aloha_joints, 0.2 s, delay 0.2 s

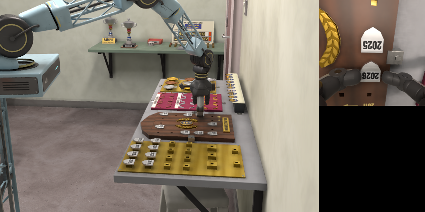R joints -19 69 17 70 -20 41 -39, 783 410 24, 1 6 -100, 19 98 6, 34, tips 0 -30 158, 30 124 158, 0 27 160, -30 124 158. Torso joints 588. Base. Camera 469 -1408 651, 6 95 -30, 100 -7 0
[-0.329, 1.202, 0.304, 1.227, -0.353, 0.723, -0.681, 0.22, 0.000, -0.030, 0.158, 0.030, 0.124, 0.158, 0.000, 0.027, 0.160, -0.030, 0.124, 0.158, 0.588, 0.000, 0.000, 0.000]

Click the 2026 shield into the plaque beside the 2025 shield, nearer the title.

[-0.333, 1.198, 0.300, 1.225, -0.355, 0.732, -0.677, 0.17, 0.000, -0.026, 0.158, 0.030, 0.125, 0.157, 0.000, 0.021, 0.161, -0.030, 0.123, 0.157, 0.588, 0.000, 0.000, 0.000]
